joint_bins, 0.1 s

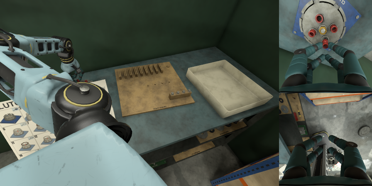R joints 93 64 -82 113 -85 99 -23, 434 -258 274, 0 0 -100, -30 -96 0, 15, tips 19 -16 131, 19 15 131, -19 16 131, -19 -16 131. L joints 69 125 -104 78 -77 59 148, 71 743 124, -5 13 -99, -95 -32 1, 9, tips 18 12 131, 19 -13 130, -19 -6 130, -19 4 131. Torso joints 742. Base. Head 58 49. Camera 92 68 639, 34 56 -75, 85 -52 0

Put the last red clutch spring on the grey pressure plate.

128 128 128 128 128 128 128 34 128 128 128 128 128 128 128 128 128 128 128 128 128 127 126 127 128 127 128 0 128 128 128 128 128 128 128 128 128 128 128 128 128 128 128 128 128 128
